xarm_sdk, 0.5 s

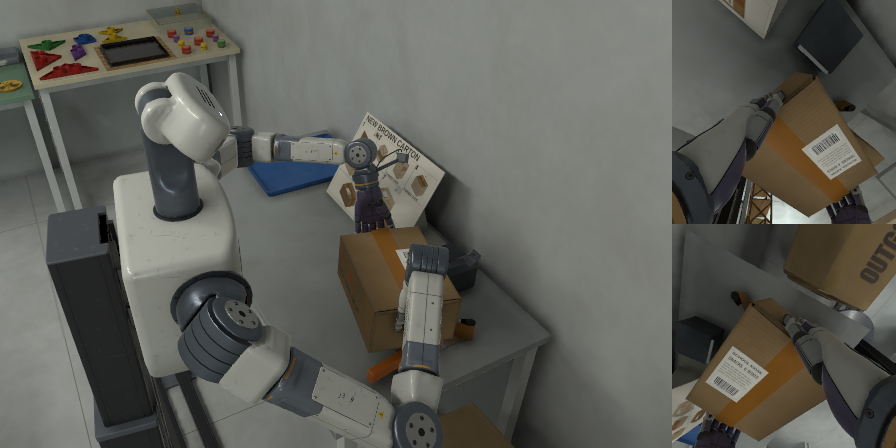R 516 42 224, 10 89 -45, 4 -45 -89, 30, tips 56 104 74, 27 144 97, 4 153 102, -18 145 98, -40 123 86. L 530 214 226, -2 -90 -44, -11 -43 89, 30, tips 55 -104 74, 27 -144 96, 5 -153 101, -17 -145 97, -40 -122 86. Base. Camera 22 -871 1154, 26 76 -59, 95 -33 0
right.set_servo_cartesian([516.2, 42.5, 224.4, -116.8, -4.5, -4.0])
right.set_gripper_position(261)
right.move_thumb(55.9, 103.9, 74.3)
right.move_index(26.7, 143.6, 97.1)
right.move_middle(4.2, 153.2, 102.0)
right.move_ring(-17.7, 144.8, 97.6)
right.move_little(-39.8, 122.9, 85.5)
left.set_servo_cartesian([529.9, 213.8, 225.9, 116.1, -5.2, -4.1])
left.set_gripper_position(263)
left.move_thumb(55.2, -104.0, 74.4)
left.move_index(27.1, -144.1, 96.5)
left.move_middle(4.6, -153.2, 101.4)
left.move_ring(-17.2, -144.9, 97.3)
left.move_little(-39.6, -122.5, 85.5)
base.move(0.0, 0.0, 0.0)

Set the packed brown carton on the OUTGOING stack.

right.set_servo_cartesian([515.3, 50.3, 229.3, -114.4, -4.9, -4.2])
right.set_gripper_position(130)
right.move_thumb(55.3, 103.8, 74.8)
right.move_index(26.8, 139.3, 101.0)
right.move_middle(5.8, 145.1, 110.3)
right.move_ring(-16.5, 136.0, 106.5)
right.move_little(-39.9, 121.7, 87.0)
left.set_servo_cartesian([527.5, 205.5, 229.4, 114.0, -5.4, -4.5])
left.set_gripper_position(125)
left.move_thumb(53.4, -104.1, 75.1)
left.move_index(26.1, -135.5, 105.1)
left.move_middle(5.1, -143.5, 110.9)
left.move_ring(-16.9, -142.9, 99.5)
left.move_little(-39.7, -122.3, 85.7)
base.move(2.0, -4.9, -0.3)
